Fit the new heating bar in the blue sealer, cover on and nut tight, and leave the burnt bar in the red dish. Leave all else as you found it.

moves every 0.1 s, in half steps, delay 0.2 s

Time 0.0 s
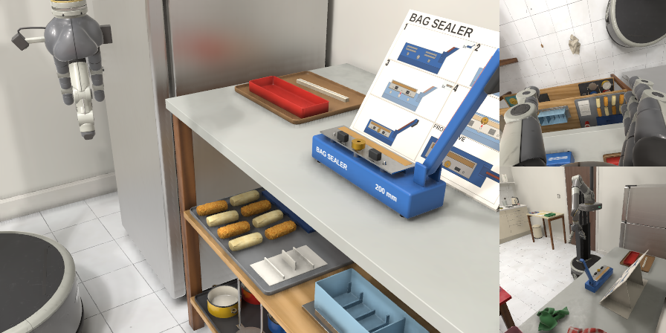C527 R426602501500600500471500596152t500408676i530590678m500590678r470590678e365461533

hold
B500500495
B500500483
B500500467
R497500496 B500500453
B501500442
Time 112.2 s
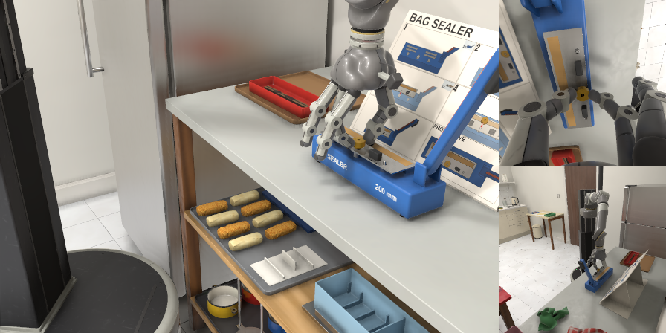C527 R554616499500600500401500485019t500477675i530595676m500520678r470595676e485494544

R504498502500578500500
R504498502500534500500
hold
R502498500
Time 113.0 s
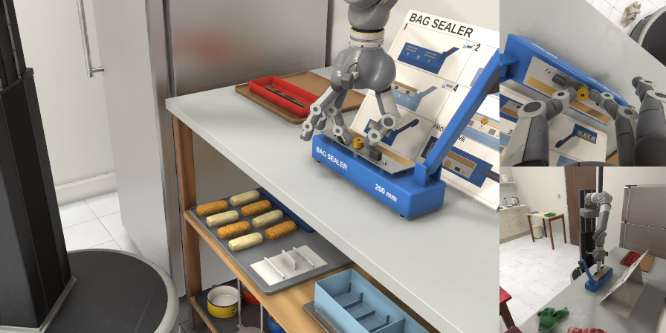C527 R554616499500600500414500551019t500477675i530595676m500520678r470595676e486497548

hold
R502498502500498500500t500505498m500490496
R502498502500496500500t500501500m500499500
R502494502500494498500t500499500m500501500
R502488502500488498500t500497500m500502500
R500486500500468500500t500496500m500503500
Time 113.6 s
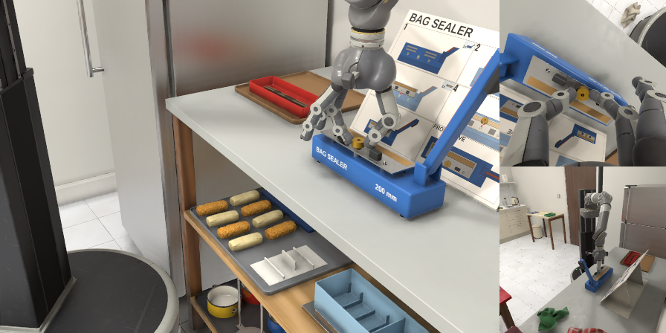C527 R555616499500600500413500550022t500476675i530595676m500521678r470595676e485496548

R498488498500444502500t500495500i500507497m500505499r500507497
R500492498500418500500i500516491r500518490
R500498498500400500500i500517490m500503500r500520489
R498500498500392500500i500516490r500519487
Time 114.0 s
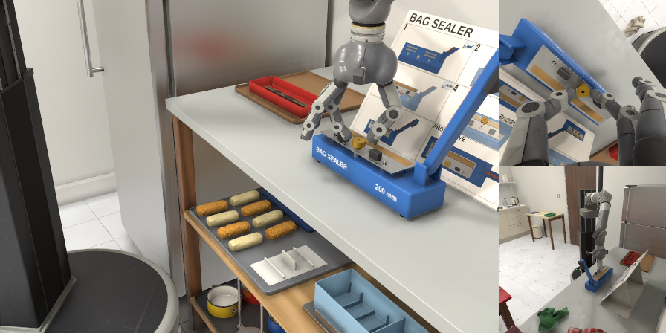C527 R555613499500600500402500518030t500472676i530599674m500525678r470599674e485492546

R500500500500392500500i500512491r500512491
R500498500500392500500i500510492r500508493
R500500500500392500500i500508494r500505496
R500500500500392500500
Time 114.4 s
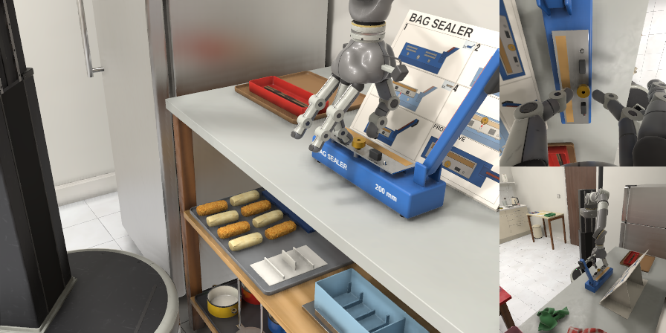C527 R555613499500600500420500439033t500471675i530618662m500528678r470621660e483490540

R500500500500392500500
R500500500500392500500
R500500500500392500500
R500500498500392500500
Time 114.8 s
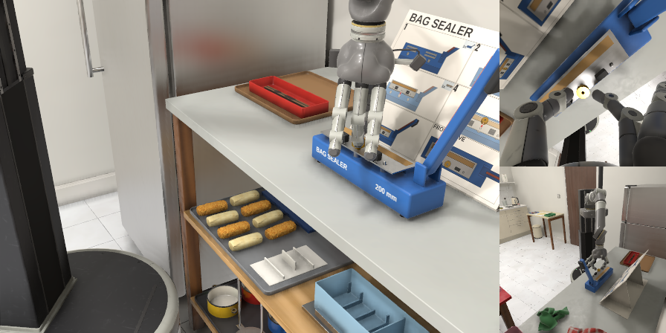C527 R555613499500600500493500400033t500471675i530625657m500528678r470625657e481488534

R500500500500392502500
R500500500500394502500
R500500500500396500500
R500500500502398500500
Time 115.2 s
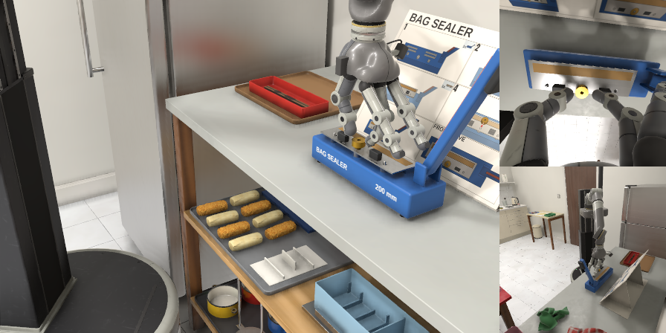C527 R555613499500600499570500429033t500471675i530624657m500528678r470625657e479488529

R500498502500398500500
R500500500500398500500
R500500500500398500500
R498502500500398500500
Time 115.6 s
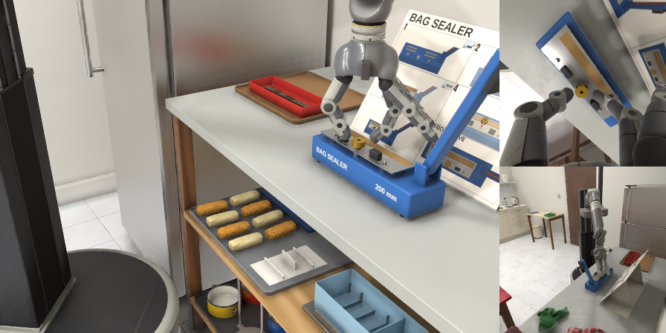C527 R555613499501600500600499502033t500471675i530624657m500528678r470625657e477488523

R498500500500396500500
R500500500500396500500
R500498500500398500500
R500502502500408500500
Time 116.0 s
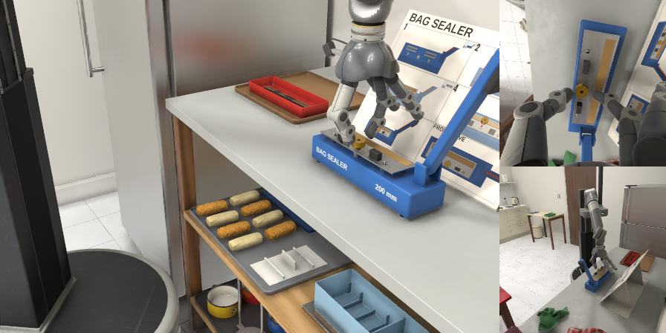C527 R555613499500600500568499574033t500471675i530624657m500528678r470625657e475489519

R500506500498424500500
R500512500498446500500
R500514500500472500500
R500510500
